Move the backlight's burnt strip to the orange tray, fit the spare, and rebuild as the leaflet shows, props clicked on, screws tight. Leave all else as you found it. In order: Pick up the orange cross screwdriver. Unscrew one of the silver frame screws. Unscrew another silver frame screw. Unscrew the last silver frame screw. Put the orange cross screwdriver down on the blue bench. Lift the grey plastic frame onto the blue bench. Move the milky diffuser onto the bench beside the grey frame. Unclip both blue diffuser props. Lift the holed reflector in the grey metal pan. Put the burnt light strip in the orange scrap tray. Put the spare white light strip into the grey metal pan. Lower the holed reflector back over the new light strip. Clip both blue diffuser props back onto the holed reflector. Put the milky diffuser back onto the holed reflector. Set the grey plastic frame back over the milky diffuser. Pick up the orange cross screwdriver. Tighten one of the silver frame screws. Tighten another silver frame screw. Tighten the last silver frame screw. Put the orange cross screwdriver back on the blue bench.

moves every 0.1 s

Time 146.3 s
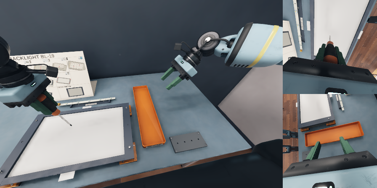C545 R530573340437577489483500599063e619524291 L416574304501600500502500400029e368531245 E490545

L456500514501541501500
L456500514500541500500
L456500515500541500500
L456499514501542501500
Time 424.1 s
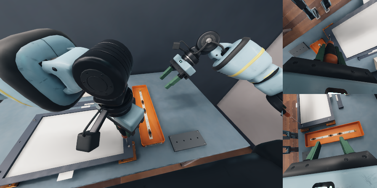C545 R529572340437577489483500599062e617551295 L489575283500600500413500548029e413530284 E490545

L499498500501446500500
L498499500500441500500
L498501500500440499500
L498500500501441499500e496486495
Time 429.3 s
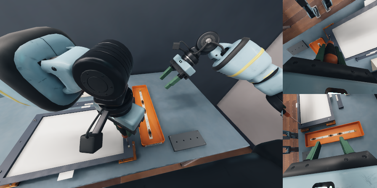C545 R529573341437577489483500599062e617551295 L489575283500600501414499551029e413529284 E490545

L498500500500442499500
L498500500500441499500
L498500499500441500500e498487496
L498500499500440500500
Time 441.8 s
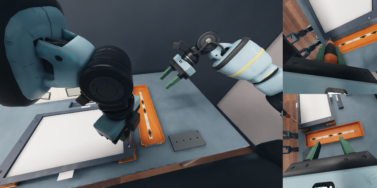C545 R529572341437577489483500599062e617551295 L489577282500600500547500588029e421490267 E490545

Le500504503
hold
hold
hold
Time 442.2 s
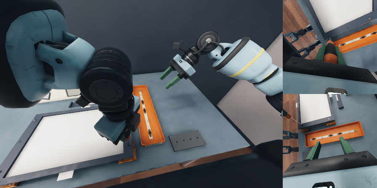C545 R529572340437577489483500599062e617551295 L489577282500600500545500589029e421491267 E490545

L499502499500524500500e492518512
L499502499500547501500
L498502500499555501500
L498502500499556500500
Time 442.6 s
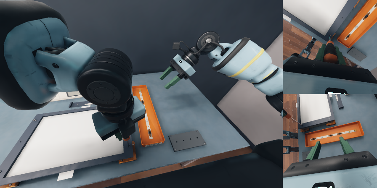C545 R529573341437577489483500599062e617551295 L489578282500600500590500543029e416499272 E490545

L498502499500557500500
L498502500500557501500e494518509
L498502501499557501500
L498502501499557501500
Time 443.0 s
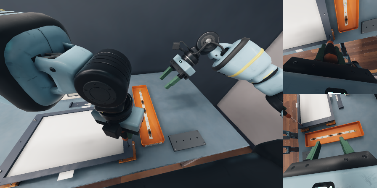C545 R529573341437577489483500599062e617551296 L488578282500600500596500471029e413508277 E490545

L498502501500557500500e494517506
L497502501500557500500
L498502501500557501500
L499502502500557501500e499515506
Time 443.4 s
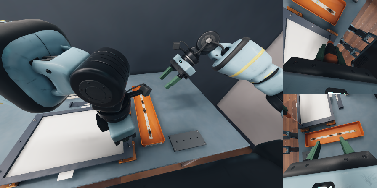C545 R529572340437577489483500599062e617551295 L488578282500600500531500405029e411515279 E490545

L499502502500557501500
L499502502500557501500e500514505
L499502502500557501500
L500502502500557501500e501513505
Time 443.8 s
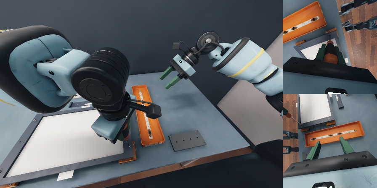C545 R529573340437577489483500599062e617551295 L488578283500600500450500414029e410521281 E490545

L500502502500557501500
L500502502500557501500e502508503
L501502502500556501500e502504502
L501502501500555501500
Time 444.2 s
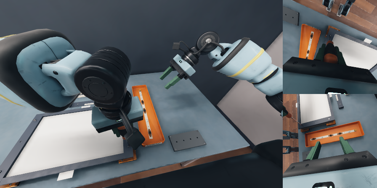C545 R529573341437577489483500599062e617551295 L488578283500600500402500479029e411525283 E490545

L501502501501556501500e504511504
L501502501500557501500
L501502500500557501500e503509503
L501502500501556501500
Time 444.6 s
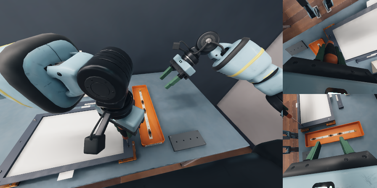C545 R529573341437577489483500599062e617551295 L489578283500600500418500557029e412529284 E490545

L500502500501544501500
R500500500 L499500500500491500500e499497499
L499500501
hold
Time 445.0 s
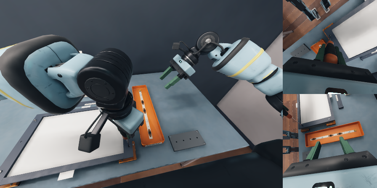C545 R529573341437577489483500599062e617551295 L489578283501600500420501560029e412530284 E490545

hold
L500500500
L500500500500501500500
L500501500500506500500
L500502500500511500500
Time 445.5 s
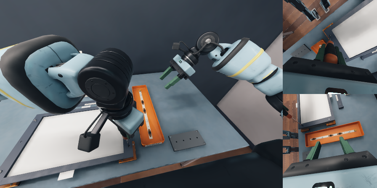C545 R529573341437577489483500599062e617551295 L489578283500600500422500563029e412530284 E490545

L500502500500514500500
L500502500500515500500
L500502500500515500500
L500502500500515500500
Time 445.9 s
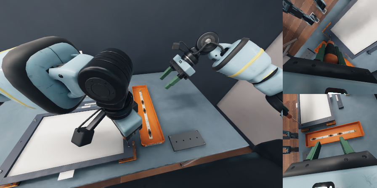C545 R529573341437577489483500599062e617551296 L489578283501600500436501577029e412532285 E490545

L501502499500516500500
L500500500500495500500
hold
hold
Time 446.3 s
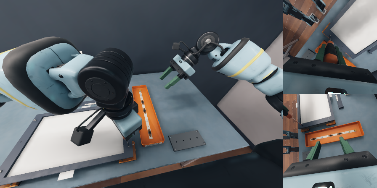C545 R529573341437577489483500599062e617551295 L489578283501600500436501577029e412532285 E490545

hold
hold
L500495500
L500491500500497500500
L499488500500479500500
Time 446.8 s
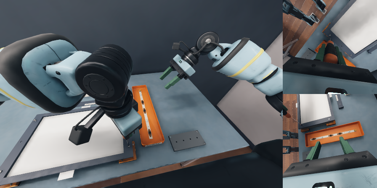C545 R529573341437577489483500599062e617551295 L489576283501600500435501576029e412531285 E490545

L496489501500460500500e494485495
L488492503500451500500e488483491
L480496505499450500500e481487488
L474498507499450500500
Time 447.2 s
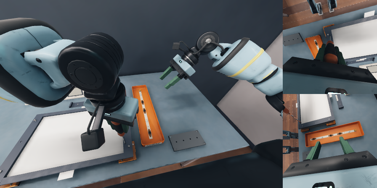C545 R529573341437577489483500599062e617551295 L484573284501600499402501519029e407525281 E490545

L470499508500450500500
L468500509500450500500
L467500509500450501500e472493479
L466499509500450501500e474491478
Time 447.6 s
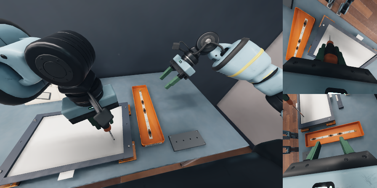C545 R529573341437577489483500599062e617551295 L471573288501600500416500446029e395523273 E490545

L467498509500451500500e475495478
L467499509500451500500e476500479
L467499509500450500500e478498478
L467499509500450500500e481496478
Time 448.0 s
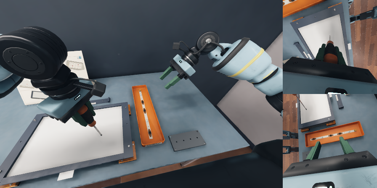C545 R529573341437577489483500599062e617551295 L458573292501600500466500406029e384522264 E490545

L467499509500450500500
L466500509500450501500
L466499509500450501500
L467499509500450500500e486499480
